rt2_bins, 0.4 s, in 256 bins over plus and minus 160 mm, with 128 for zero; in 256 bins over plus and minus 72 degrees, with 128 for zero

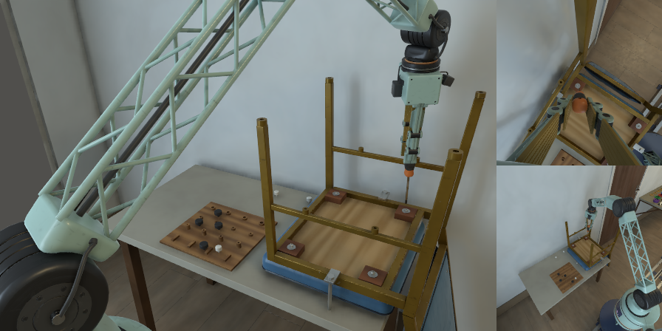R 449 -855 312, 6 -5 -100, -93 37 -8, 32. Base. Camera -447 -189 803, 87 -20 -44, -25 -97 -6

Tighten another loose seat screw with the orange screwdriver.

0 101 156 127 128 132 181 255 128 128 128
